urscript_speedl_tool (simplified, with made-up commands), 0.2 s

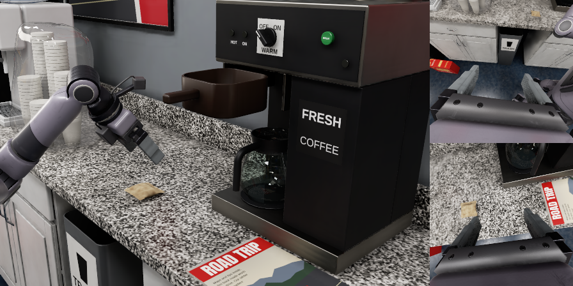R -156 350 958, 46 79 40, 66 0 -75, 94. L -935 257 896, 55 67 50, 61 9 -79, 94. Camera 1471, 0 33 94, 100 -1 0

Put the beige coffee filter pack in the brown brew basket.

right: speedl(in_tool([-0.009, -0.187, 0.155, -0.01, -0.08, 0.01]), a=5)
right: rq_move(0)
left: speedl(in_tool([0.000, 0.000, 0.000, 0.00, 0.00, 0.00]), a=5)
left: rq_move(0)
